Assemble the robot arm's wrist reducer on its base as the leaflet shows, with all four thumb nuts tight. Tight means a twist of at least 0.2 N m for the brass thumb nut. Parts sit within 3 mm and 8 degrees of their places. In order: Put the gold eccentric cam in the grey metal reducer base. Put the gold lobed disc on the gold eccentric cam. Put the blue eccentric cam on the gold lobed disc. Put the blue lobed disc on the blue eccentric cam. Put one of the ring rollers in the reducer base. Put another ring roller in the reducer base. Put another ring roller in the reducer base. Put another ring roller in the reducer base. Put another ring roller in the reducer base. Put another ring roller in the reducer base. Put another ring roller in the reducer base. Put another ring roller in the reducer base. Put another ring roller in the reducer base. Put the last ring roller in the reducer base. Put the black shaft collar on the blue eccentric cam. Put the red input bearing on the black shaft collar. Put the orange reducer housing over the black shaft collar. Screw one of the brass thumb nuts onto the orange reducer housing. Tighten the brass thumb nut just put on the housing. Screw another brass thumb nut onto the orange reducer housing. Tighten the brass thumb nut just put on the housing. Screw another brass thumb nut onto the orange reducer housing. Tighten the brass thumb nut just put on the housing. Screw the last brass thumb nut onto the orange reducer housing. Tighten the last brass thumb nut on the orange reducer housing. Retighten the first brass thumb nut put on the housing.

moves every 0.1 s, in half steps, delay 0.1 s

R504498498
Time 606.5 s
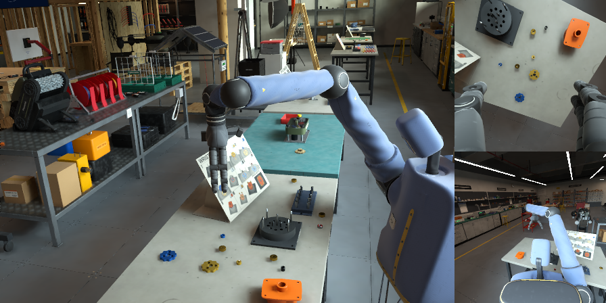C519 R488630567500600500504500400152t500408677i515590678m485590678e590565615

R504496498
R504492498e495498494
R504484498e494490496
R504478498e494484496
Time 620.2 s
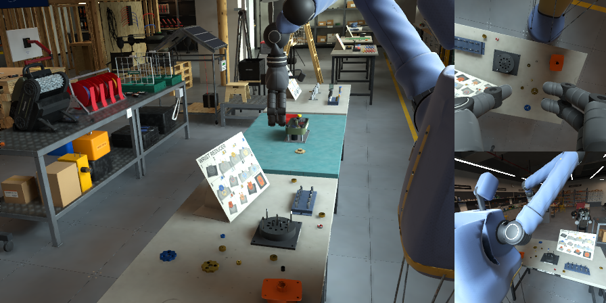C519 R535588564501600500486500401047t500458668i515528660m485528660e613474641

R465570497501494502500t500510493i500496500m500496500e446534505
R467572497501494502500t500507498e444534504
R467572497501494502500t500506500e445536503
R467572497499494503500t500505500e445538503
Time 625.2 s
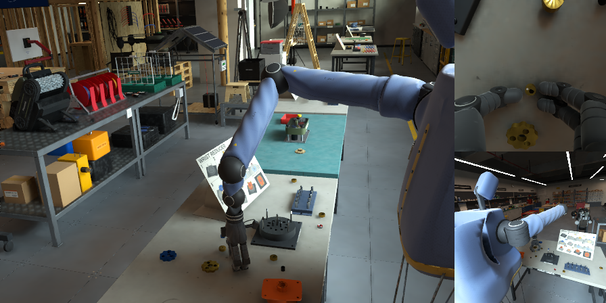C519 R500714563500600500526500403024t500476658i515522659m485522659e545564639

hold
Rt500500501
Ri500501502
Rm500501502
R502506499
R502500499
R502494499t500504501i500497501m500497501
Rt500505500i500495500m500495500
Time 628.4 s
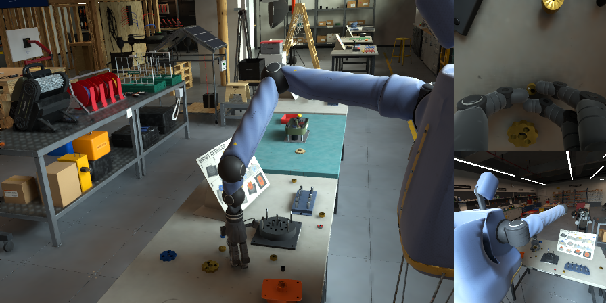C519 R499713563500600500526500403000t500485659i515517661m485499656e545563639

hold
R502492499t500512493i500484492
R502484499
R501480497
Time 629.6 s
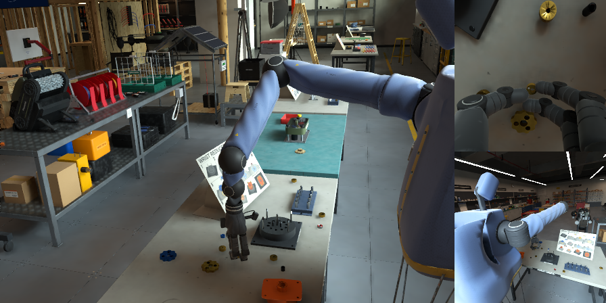C519 R500705563500600500526500403000t500486659i515517662m485499656e547558640

Ri500483491
R502496499
R505478502
R511456508500502500500
R525438528
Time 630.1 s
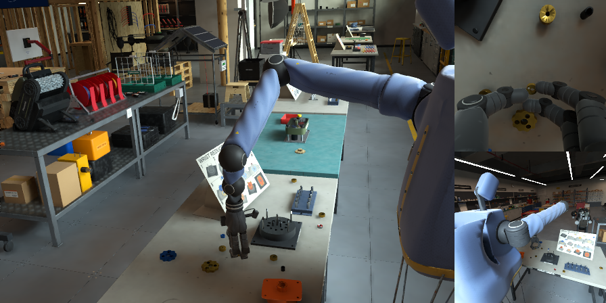C519 R500702564500600500526500403000t500486659i515517662m485499656e547557640

R540434549500504500500e554454553
R557442568e572456571
R567454580499504498500e583470579
R573466586498506496500e593480585
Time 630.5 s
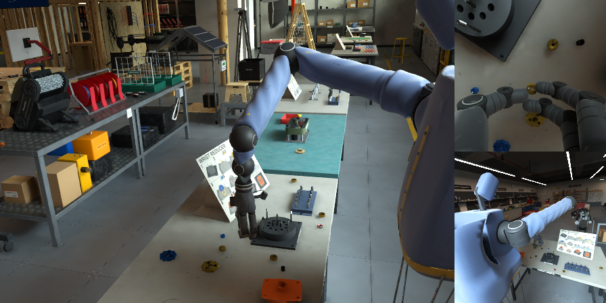C519 R510690576499600500524500403000t500486659i515517662m485499656e559547651

R576476592498506496500e598490583
R576486592501506497500e598498578
R576494594501506497500e604504577
R571500583499504498500e599510567
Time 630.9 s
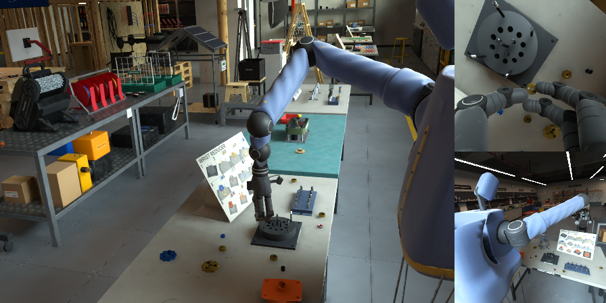C519 R526686596500600498519498402000t500486659i515517662m485499656e580544669

R561508572499504498500e586520555
R544514552501504497500e566536545
R531518534e548550536
R514512515e523536520
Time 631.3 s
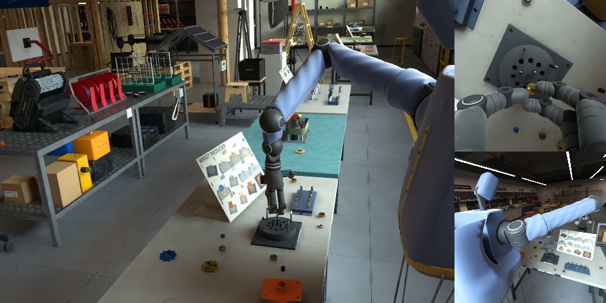C519 R538688610501600497516497401000t500486659i515517662m485499656e599548681

hold
hold
hold
R502500499501500502500e511516508
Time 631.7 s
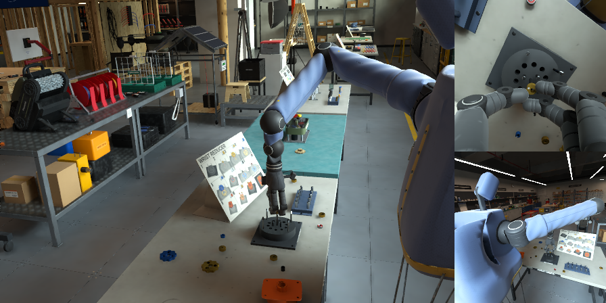C519 R539690611501600498516498401000t500486659i515517662m485499656e601552684

R500504500e513526512
R502504499t500512494i500482490e513530513
R501502497e509526509
R500502496
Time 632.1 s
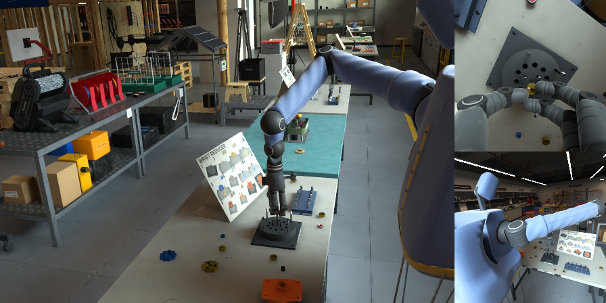C519 R539691612501600498516498401000t500486659i515517662m485499656e603556685

R501502497
hold
R501500497499500503500
R501500497
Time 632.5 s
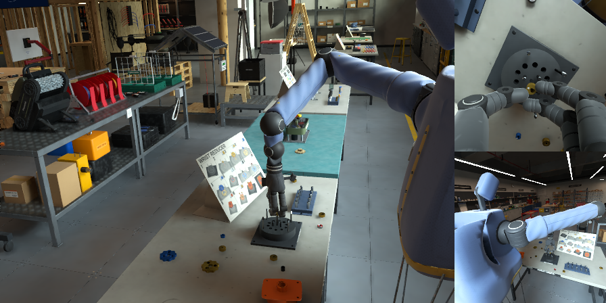C519 R539691612501600498516498401000t500485660i515517662m485499657e603558685

R503500496500500500500
R501500497
R501500497
hold
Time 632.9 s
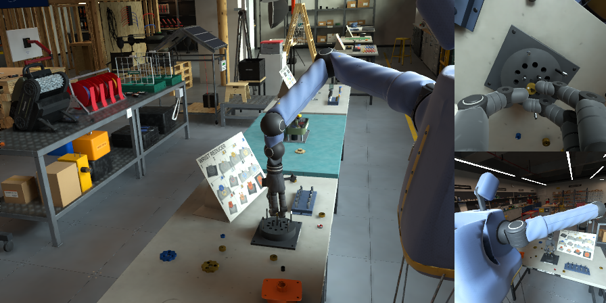C519 R539692612500600498516498401000t500485660i515517662m485499657e603558685

hold
R501502497
R501506497
R501510497
R501514497
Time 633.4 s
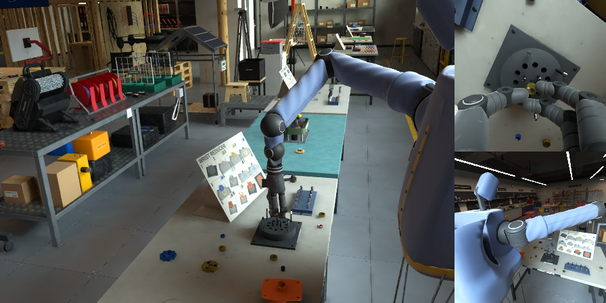C519 R539693612500600498516498401000t500485660i515517662m485499657e603559685

R501516497
R501512497
R501508497
R501504497t500509495i500486493
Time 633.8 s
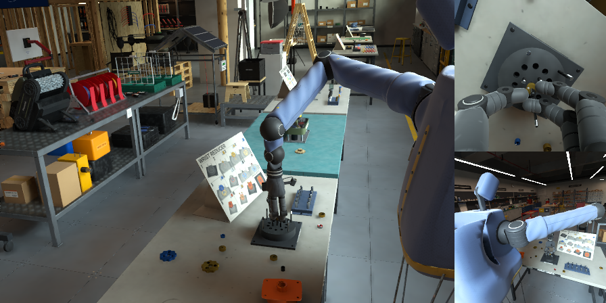C519 R539697612500600498516498401000t500485660i515517662m485499657e602561685

Rt500503499i500495498m500499500
Rt500499500i500501500m500501500
Rt500498500i500502500m500502500
Rt500496500i500504500m500504500
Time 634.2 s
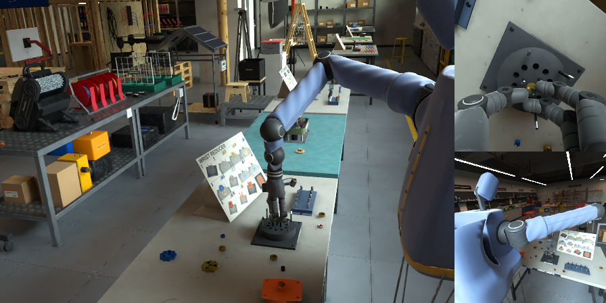C519 R539697612500600498516498401000t500485660i515517662m485499657e602562685

Rt500492499i500508499m500512500
Rt500491499i500508499m500518502
Rt500494499i500504499m500518503
Rt500498499i500499499m500513502
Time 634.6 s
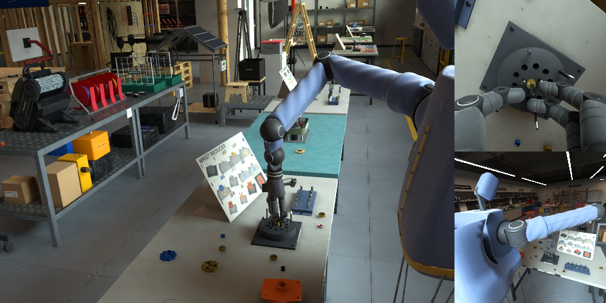C519 R539698612500600498516498401016t500478660i515524661m485509657e602562685

Rm500507501
Rm500503501
hold
hold
R501492497
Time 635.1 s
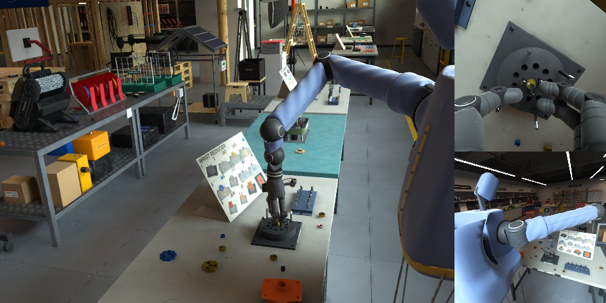C519 R539697612500600498516498401024t500476658i515523660m485522660e602562685

R501484497
R503478496
R503474496
R501480497
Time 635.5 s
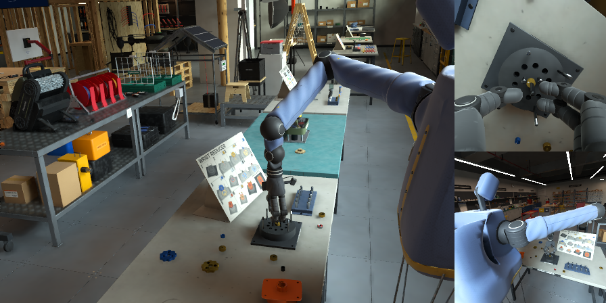C519 R539695612500600498516498401024t500476658i515523660m485522660e603561686

hold
hold
hold
R493478490t500492500i500508500m500509500e496486497
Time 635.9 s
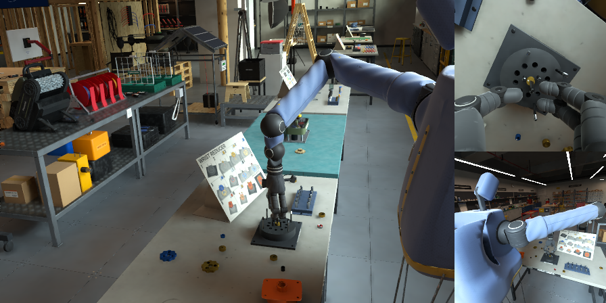C519 R539693612500600498516498401024t500476658i515523660m485522660e603560686

R480456479t500486504i500515505m500515505e487472491
R454448458t500486505e455470473
R431456439502502499500e424474456
R414470423e403480441
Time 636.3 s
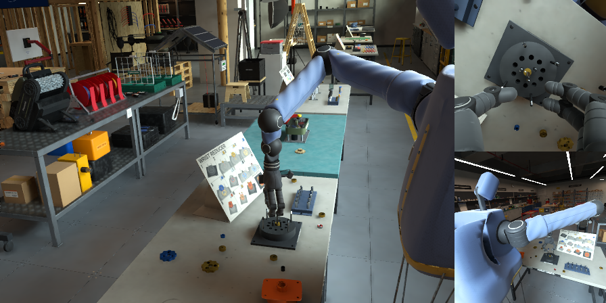C519 R535687609500600497516498401043t500466661i515533663m485532663e598555683

R403482415e392490429
R403494415503502501500m500501500e396498427
R402500413e400502423
R402506413e406510420
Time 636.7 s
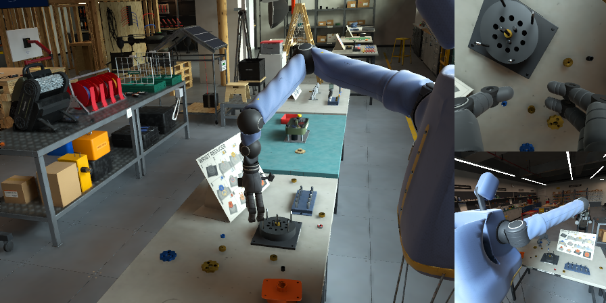C519 R513683591501600499515499401054t500461664i515538665m485537665e575551668

R403514415e408522416
R403524415501502502500e411528413
R407534419e421530415
R418546427
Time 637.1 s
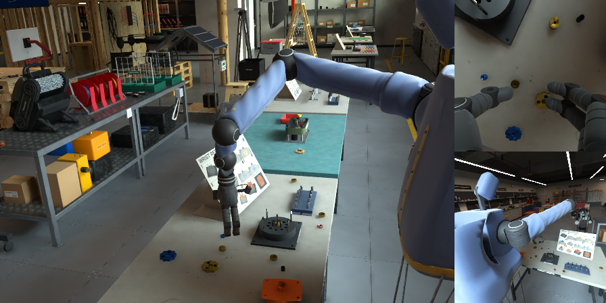C519 R492686573501600499514499401054t500461664i515538665m485538665e554554648

R429554440502500504500
R455554460
R478546480
R493526495
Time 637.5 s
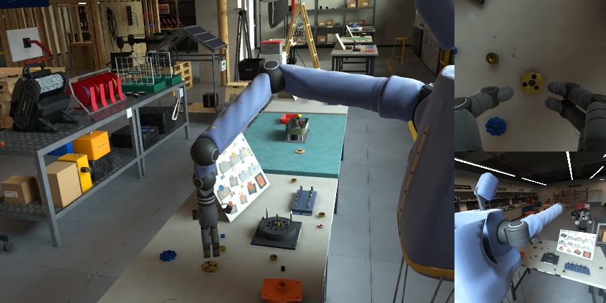C519 R477696561501600500514500401054t500461664i515538665m485538665e541563633

R500508500
hold
hold
R504506498500482500500
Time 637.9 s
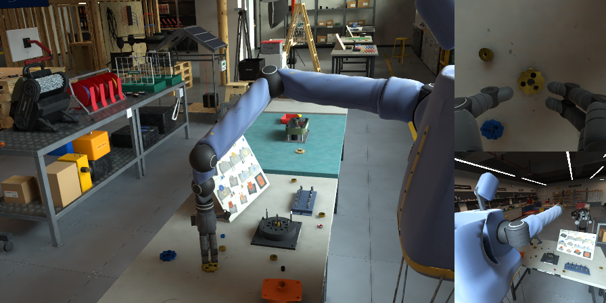C519 R476701560500600500514500401054t500461664i515538665m485538665e540565632

R505516497500464500500e496496493
R505528497501462502500e494508492
R505536497501472502500e495516494
R504532498500486500500
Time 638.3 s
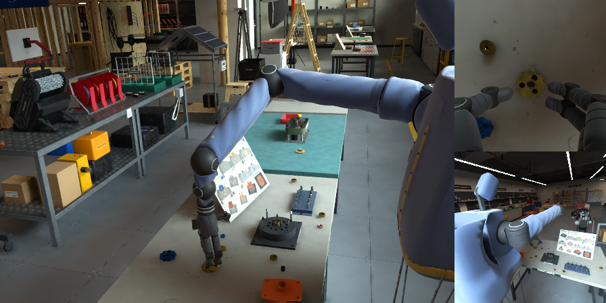C519 R476704559500600500530500405054t500461664i515538665m485538665e539565631

R501520497
R501510497
R504516498
R502512499
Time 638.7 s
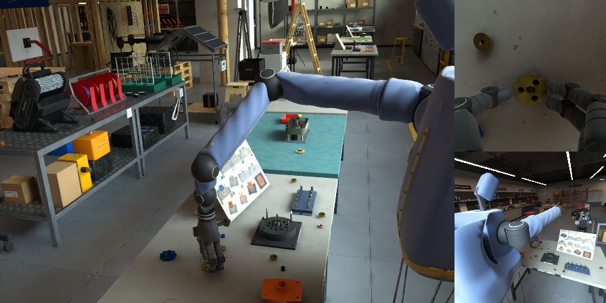C519 R477710559500600500539500408054t500461664i515538665m485538665e539568629

R501508497
R501504497
hold
R501504497
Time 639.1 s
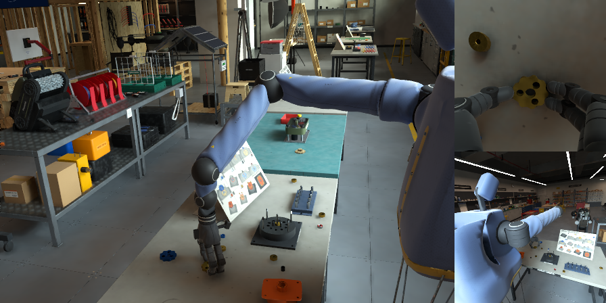C519 R477712560500600500539500408054t500461663i515538665m485537665e538569629

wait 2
R501508497t500501499i500499499m500500499
R502512499t500503497i500496496m500496496
R502512499t500505496i500495496m500495496
R504510498i500495497m500495497
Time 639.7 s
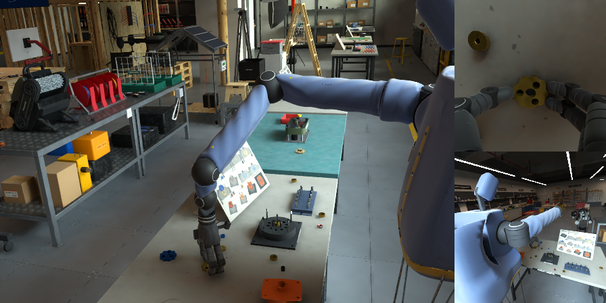C519 R476713559500600500539500408053t500461662i515537664m485537664e538570629

Rt500502502i500498500m500498500
Rt500509501i500494500m500493500
Rt500517498i500489498m500488498
Rt500519495i500487496m500486496
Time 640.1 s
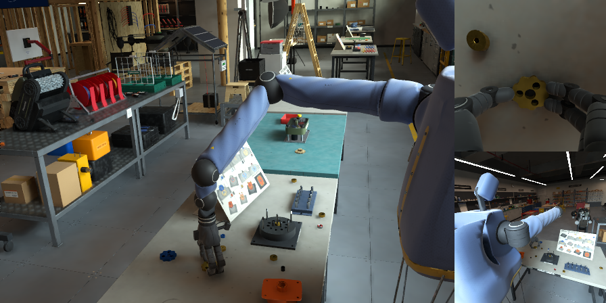C519 R476713560500600500539500408049t500463660i515534661m485534661e538570629

Rt500518494i500486494m500486494
R504506496t500518493
R504504496t500518492
R503502496i500487495
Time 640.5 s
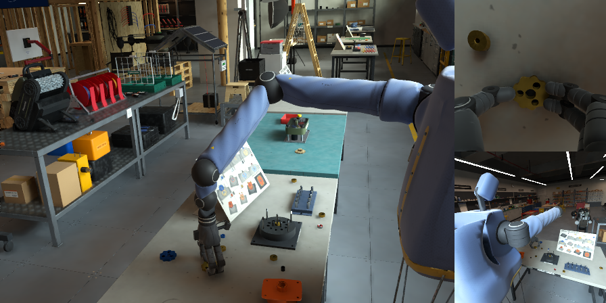C519 R476713560499600501539501408047t500464661i515533660m485533660e538570629

R503500496
R503498496
R503494496
R504492498
R504488498
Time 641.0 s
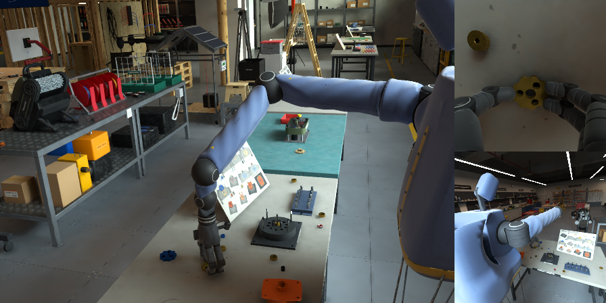C519 R476713559500600500539500408046t500464661i515532660m485532660e538570629

R504486498
R501480497
R501476497
R501470497
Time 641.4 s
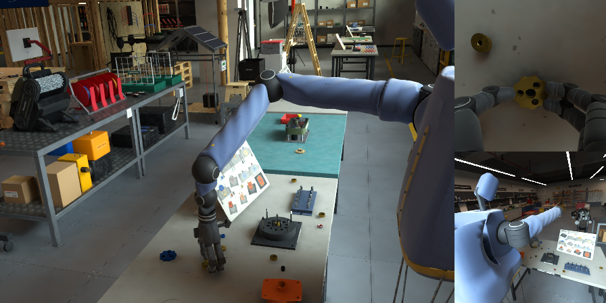C519 R477711560500600500539500408046t500464661i515533660m485532660e539569630

R501470497t500519491i500488496m500489496
R501478497
hold
hold
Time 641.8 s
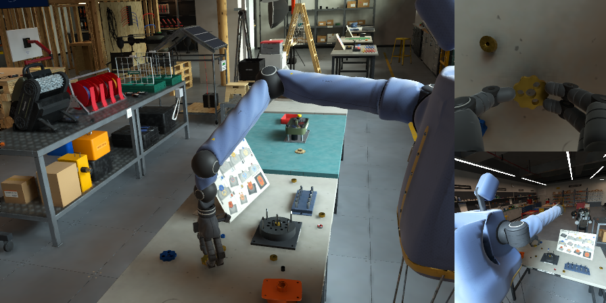C519 R477706559500600500539500408046t500464661i515533660m485533660e540566631

hold
R505476502e506482508
R515452508500504500500
R535434525498510501500
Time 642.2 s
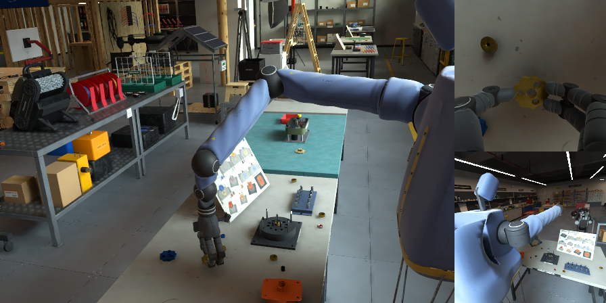C519 R477705560500600500539500408046t500464661i515533661m485533660e540564631

R557432543498516501500
R575436560497522499500e567464583
R584446568497526499500e576470587
R592456575499528498500e585480594
